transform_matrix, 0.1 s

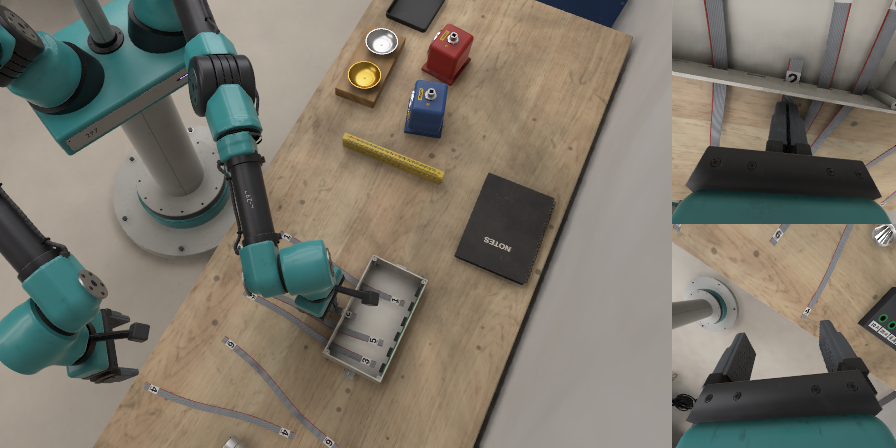R 738 -336 172, 11 28 -95, 92 -38 -1, 80. L 858 0 15, 14 7 -99, 42 -91 -1, 2. Camera 1109 -176 1144, -30 24 -92, 63 78 0
right matrix: 0.367 0.924 0.105 0.738 0.880 -0.381 0.283 -0.336 0.302 -0.011 -0.953 0.172; gripper: 0.080
left matrix: 0.897 0.419 0.141 0.858 0.413 -0.908 0.071 0.000 0.158 -0.006 -0.987 0.015; gripper: 0.002

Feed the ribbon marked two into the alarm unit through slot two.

right matrix: 0.367 0.924 0.106 0.738 0.880 -0.381 0.283 -0.336 0.302 -0.011 -0.953 0.172
left matrix: 0.895 0.419 0.152 0.859 0.412 -0.908 0.077 0.001 0.170 -0.006 -0.985 0.016; gripper: 0.009
